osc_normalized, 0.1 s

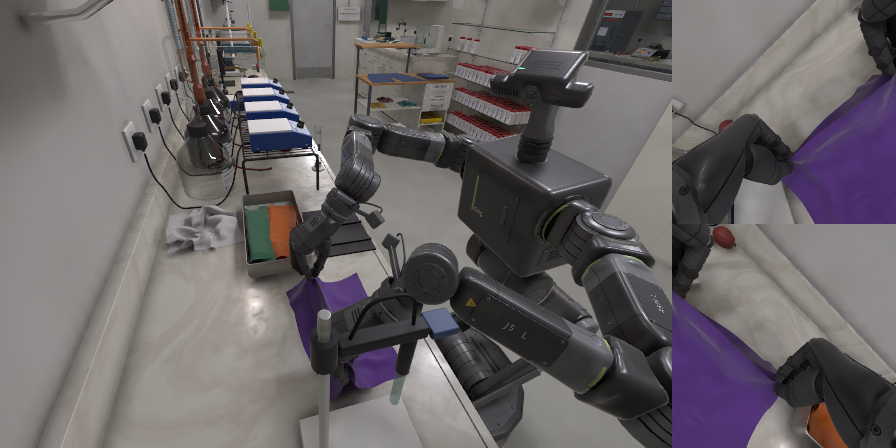R 585 65 65, 4 1 -100, 98 20 4, 0, tips 15 37 125, 22 51 126, 4 49 126, -13 47 122, -28 49 109. L 576 271 64, 4 -1 -100, -100 9 -4, 0, tips 14 -34 125, 21 -47 124, 3 -48 126, -13 -47 121, -28 -50 110. Base. Camera 675 561 547, -23 -79 -57, -96 26 2

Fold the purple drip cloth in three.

[-0.049, -0.009, 0.042, 0.000, 0.000, 0.000, 1.00, 0.000, 0.000, 0.000, 0.000, 0.000, 0.000, 0.000, 0.000, 0.000, 0.000, 0.000, 0.000, 0.000, 0.000, 0.000, -0.047, 0.001, 0.031, 0.000, 0.000, 0.000, 1.00, 0.000, 0.000, 0.000, 0.000, 0.000, 0.000, 0.000, 0.000, 0.000, 0.000, 0.000, 0.000, 0.000, 0.000, 0.000, 0.000, 0.000, 0.000]
